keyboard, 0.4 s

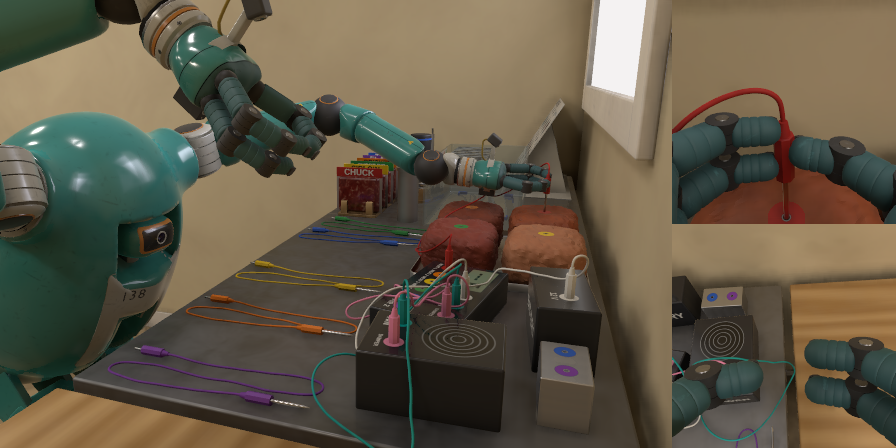R -25 70 480, 71 65 -26, -35 1 -94, 22, tips 0 -20 130, 12 19 131, -12 19 131. L 414 206 1061, 94 9 -34, -35 8 -93, 3, tips 0 11 129, 12 -10 130, -12 -10 130. Base. Camera 346, 0 26 97, 100 1 0

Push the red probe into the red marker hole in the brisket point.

R> x1 L> f5 x3
